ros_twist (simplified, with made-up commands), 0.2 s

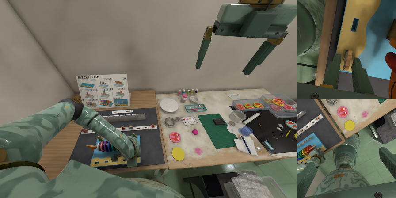R 398 -105 594, 0 0 -100, 0 -100 0, 110. L 238 146 53, 4 2 -100, 94 34 4, 21. Base. Camera 105 21 722, 67 18 -71, 26 -96 0

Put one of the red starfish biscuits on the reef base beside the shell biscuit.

right_twist: {linear: {x: 0.000, y: 0.000, z: 0.000}, angular: {x: 0.00, y: 0.00, z: 0.00}}
right_gripper: {position: 0.110}
left_twist: {linear: {x: 0.011, y: -0.002, z: 0.123}, angular: {x: 0.00, y: 0.00, z: 0.00}}
left_gripper: {position: 0.021}
cmd_vel: {linear: {x: 0.000, y: 0.000}, angular: {z: 0.00}}
